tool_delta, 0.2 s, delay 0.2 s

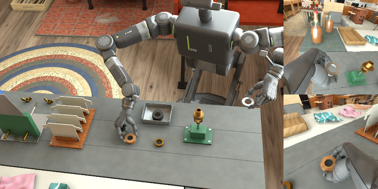R -193 1313 925, 34 75 -57, -86 0 -51, 31, tips 15 15 124, 16 79 125, 6 43 72, -10 40 63, -21 39 57. L 335 1097 918, -67 74 -1, 0 0 100, 26, tips 15 -19 124, 16 -75 125, 6 -45 62, -10 -43 56, -22 -42 51. Camera 1329, -8 74 67, 99 10 0

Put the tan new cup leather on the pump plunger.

R547479466504500496484t500512499i500487499m500500495r500500495l500500497 L500500500500500500485t501488498i501512498m500500500r500501500l501501500
